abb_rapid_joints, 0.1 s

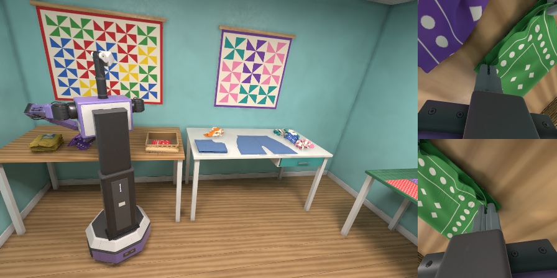R joints 79 -2 56 40 92 93 80, 527 -55 26, -32 -6 -94, 89 32 -33, 3. L joints 83 34 55 113 40 38 -79, 393 23 25, 17 -42 -89, 15 -88 45, 2. Torso joints 833. Base. Camera -1475 319 881, 70 -60 -39, -62 -78 9
T_ROB_R: MoveAbsJ [79.4,-1.7,56.2,40.5,91.9,92.6,80.0], vmax, fine, tool0;
T_ROB_R: g_MoveTo 2.9;
T_ROB_L: MoveAbsJ [82.8,33.6,55.1,112.6,40.4,38.0,-78.9], vmax, fine, tool0;
T_ROB_L: g_MoveTo 1.9;
Set_torso [833.2];
Set_base [0.0,0.0,0.0];

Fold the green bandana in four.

T_ROB_R: MoveAbsJ [79.7,-1.5,56.2,40.9,91.9,92.6,80.1], vmax, fine, tool0;
T_ROB_R: g_MoveTo 17.9;
T_ROB_L: MoveAbsJ [83.1,33.6,55.1,112.8,40.7,38.1,-78.9], vmax, fine, tool0;
T_ROB_L: g_MoveTo 17.9;
